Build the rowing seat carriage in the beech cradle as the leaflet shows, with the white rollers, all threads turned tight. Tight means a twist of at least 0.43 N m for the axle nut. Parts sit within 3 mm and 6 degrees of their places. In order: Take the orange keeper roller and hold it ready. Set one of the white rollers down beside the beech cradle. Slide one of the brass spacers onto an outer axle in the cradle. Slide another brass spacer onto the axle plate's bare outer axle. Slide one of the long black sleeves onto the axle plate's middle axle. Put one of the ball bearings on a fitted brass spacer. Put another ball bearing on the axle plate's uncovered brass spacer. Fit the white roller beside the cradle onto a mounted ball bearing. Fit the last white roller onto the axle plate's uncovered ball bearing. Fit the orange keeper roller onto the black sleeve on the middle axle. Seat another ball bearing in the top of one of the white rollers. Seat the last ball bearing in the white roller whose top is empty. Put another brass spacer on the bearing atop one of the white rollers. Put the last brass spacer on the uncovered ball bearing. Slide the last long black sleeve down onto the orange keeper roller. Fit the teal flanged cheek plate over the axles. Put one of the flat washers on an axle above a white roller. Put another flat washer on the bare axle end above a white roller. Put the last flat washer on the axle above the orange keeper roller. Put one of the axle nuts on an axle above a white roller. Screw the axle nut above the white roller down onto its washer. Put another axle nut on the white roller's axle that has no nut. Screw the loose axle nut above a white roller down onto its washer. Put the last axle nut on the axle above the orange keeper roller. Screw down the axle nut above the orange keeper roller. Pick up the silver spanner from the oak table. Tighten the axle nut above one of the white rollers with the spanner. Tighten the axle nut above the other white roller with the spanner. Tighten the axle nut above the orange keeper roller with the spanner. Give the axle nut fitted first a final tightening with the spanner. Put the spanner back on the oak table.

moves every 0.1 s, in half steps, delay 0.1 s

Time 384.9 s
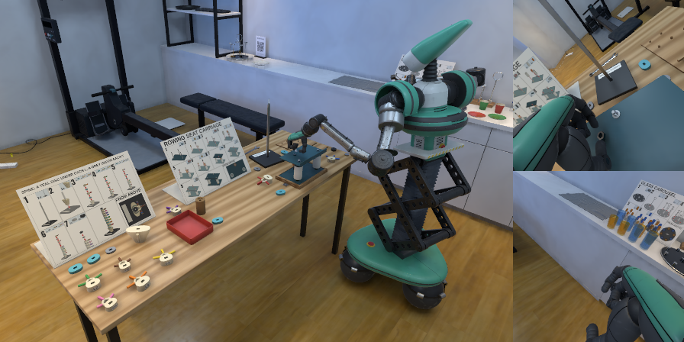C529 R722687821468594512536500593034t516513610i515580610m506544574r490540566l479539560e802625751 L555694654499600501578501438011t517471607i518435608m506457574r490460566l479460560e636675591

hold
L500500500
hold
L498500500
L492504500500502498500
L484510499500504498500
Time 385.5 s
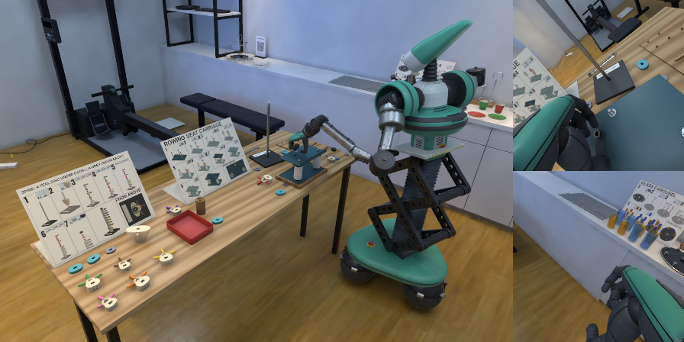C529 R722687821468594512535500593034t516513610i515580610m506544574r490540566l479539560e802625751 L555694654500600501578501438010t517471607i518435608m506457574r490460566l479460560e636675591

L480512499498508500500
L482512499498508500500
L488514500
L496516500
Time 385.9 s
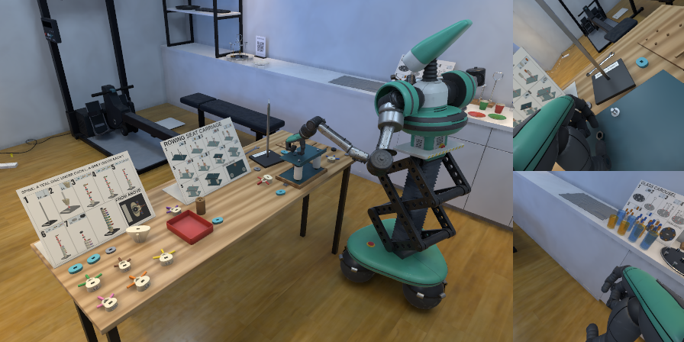C529 R722687821468594512535500593034t516513610i515580610m506544574r490540566l479539560e802625751 L551696654501600499575499434010t517471607i518435608m506457574r490460566l479460560e634674591

L500512500
L500506500
L500504500
Lt500498500i500503500
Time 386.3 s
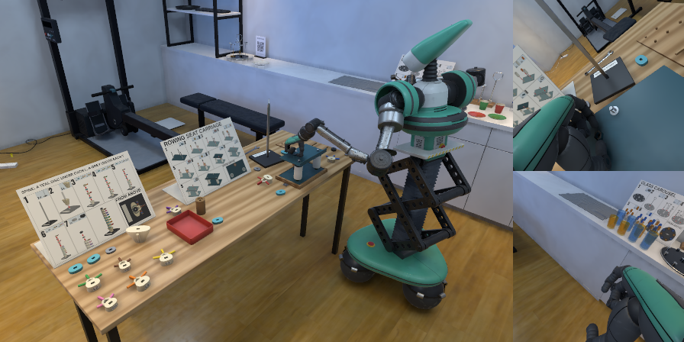C529 R722687821468594512536500593034t516513610i515580610m506544574r490540566l479539560e802625751 L551699654500600499575499434010t517471607i518435608m506457574r490460566l479460560e634674591

Lt500496500i500505501
hold
Lt500497499i500505500
Lt500498500i500505500
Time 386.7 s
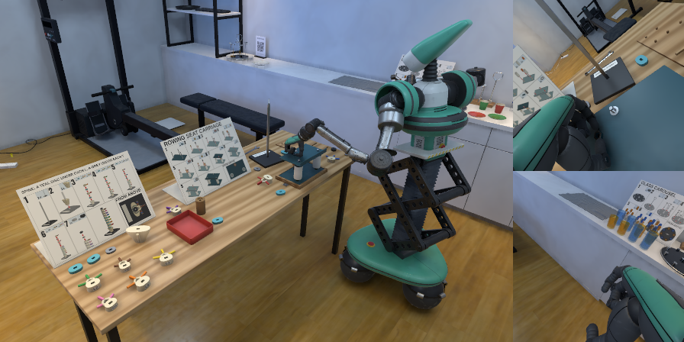C529 R722687821468594512536500593034t516513610i515580610m506544574r490540566l479539560e802625751 L551699654500600500575500434005t517468607i518439608m506457574r490460566l479460560e634674592

Lt500498500i500505500
Lt501500500i500501500
Lt500500499i500501499m500500499r500500499l500500499
Lt500499498i500502498m500500497r500500497l500500497
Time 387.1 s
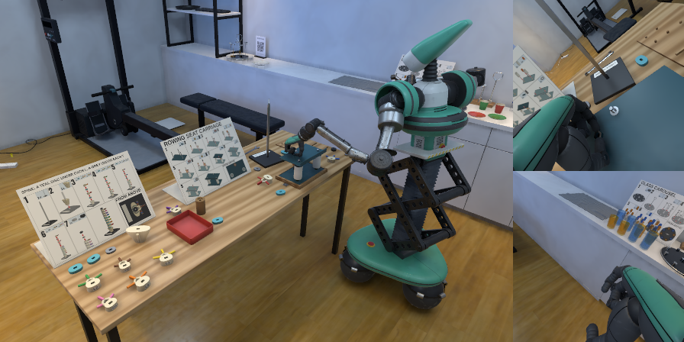C529 R722687821468594512536500593034t516513610i515580610m506544574r490540566l479539560e802625751 L551699654500600500575500434002t517467607i518442608m506457574r490460566l479460560e634674592

Lt500497499i501504499
Lm500500497r500500497
Lm500500497r500500497l501500498
Lm500500497l501499498
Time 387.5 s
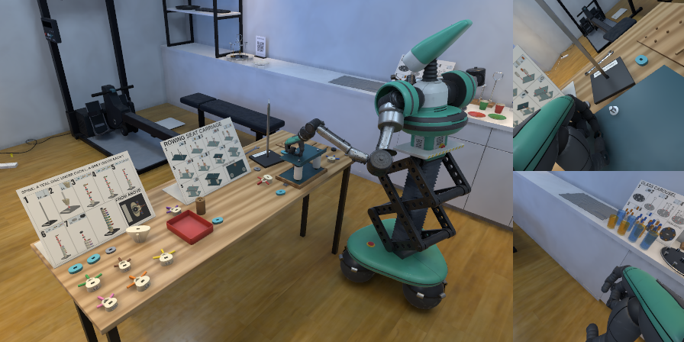C529 R722687821468594512535500593034t516513610i515580610m506544574r490540566l479539560e802625751 L551699654500600500575500434002t517467606i519442608m506457570r490460563l479460557e634674591

Lm500500497r500499498l500499498
L500494500m500499498r500499498l500499498
L500484500
L500470508
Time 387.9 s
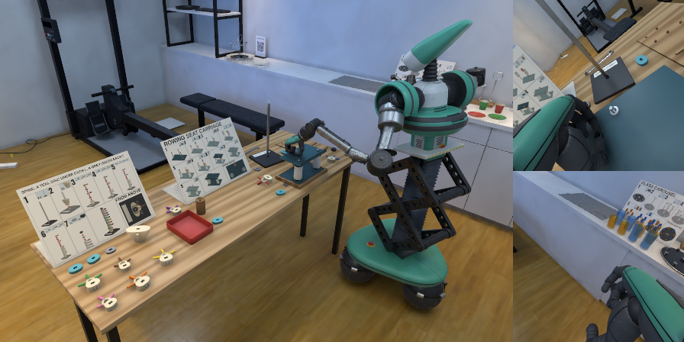C529 R722687821468594512535500593034t516513610i515580610m506544574r490540566l479539560e802625751 L551698654500600500575499434002t518467606i519442608m506456567r490459560l478459554e634674591

L501464516502498500500
L499476534502494500500t500496498i500504498r500499499
L498492546500492500500
L497500534
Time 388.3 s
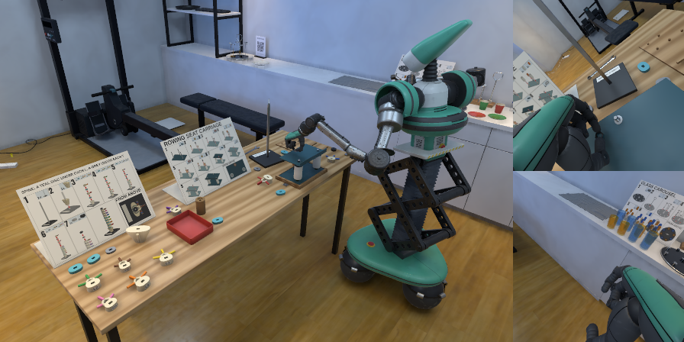C529 R722687821468594512536500593034t516513610i515580610m506544574r490540566l479539560e802625751 L551693659501600500577500436002t517467607i518443608m506456567r490459559l479459554e629673593

hold
hold
hold
hold
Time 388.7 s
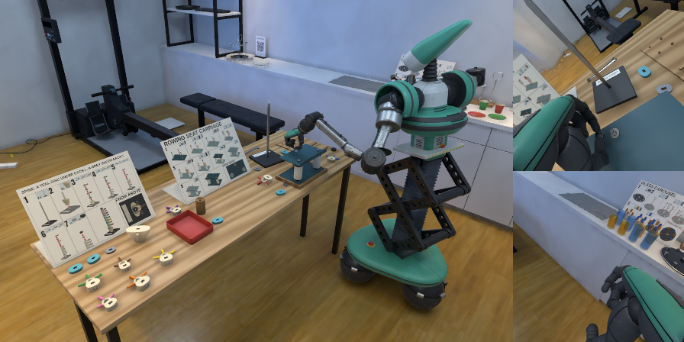C529 R722687821468594512535500593034t516513610i515580610m506544574r490540566l479539560e802625751 L551693662500600500578500437002t517467607i518443608m506456567r490459559l479459554e628673593

L502500506506500490500
L504502510509500480500
L506500512511500474500
L506500512509500474500
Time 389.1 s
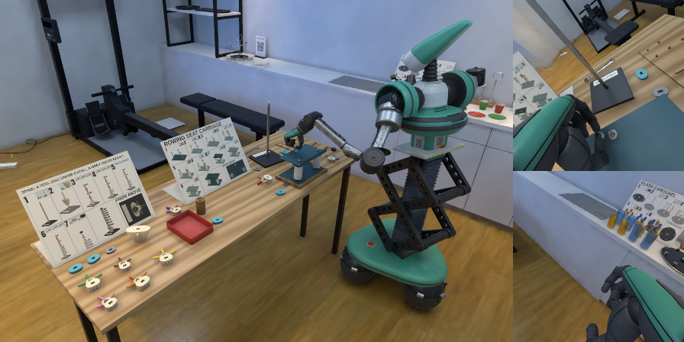C529 R722687821468594512536500593034t516513610i515580610m506544574r490540566l479539560e802625751 L552693663509599504578495437002t517467607i518443608m506456567r490459559l479459554e626673595

L506500512511500474500
L506502510509500476500
L504500506507500484500
hold
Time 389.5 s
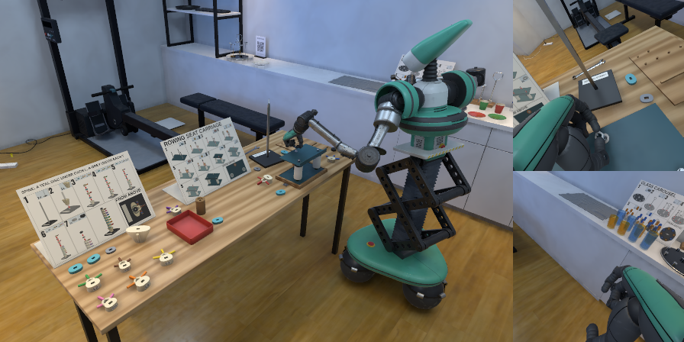C529 R722687821468594512536500593034t516513610i515580610m506544574r490540566l479539560e802625751 L554693665527596511576486436002t517467607i518443608m506456567r490459559l479459554e622673597

hold
hold
L500502500
L500506500
L500510500
